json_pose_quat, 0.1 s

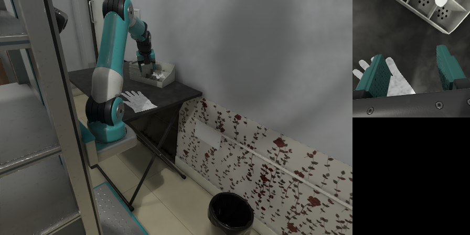R 646 228 875, 27 23 -94, 86 -49 13, 66. Camera -41 -744 1251, 60 62 -51, 74 -67 5
{"arm": {"position": [0.646, 0.228, 0.875], "rotation": [0.029, -0.846, -0.502, -0.178], "gripper": 0.066}}

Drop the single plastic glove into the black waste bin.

{"arm": {"position": [0.621, 0.212, 0.870], "rotation": [0.029, -0.887, -0.428, -0.170], "gripper": 0.075}}
